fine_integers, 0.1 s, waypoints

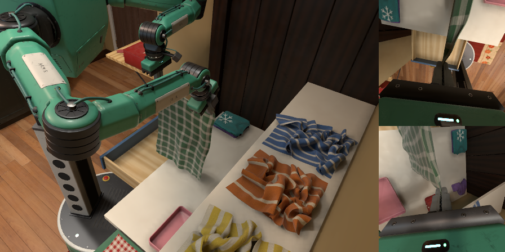R 601 -115 1222, 23 44 -87, 41 76 50, 2. L 388 7 1225, 4 10 -99, -47 -87 -11, 2. Base. Camera 649 -884 1812, -12 75 -66, 98 18 3
60064,-11514,122199,7103,28330,7588,191,38769,730,122497,-29441,7460,-293,193,0,0,0

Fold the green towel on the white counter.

60019,-11567,122250,7083,28331,7574,45,38766,733,122565,-29338,7638,-367,18,-20,-67,7
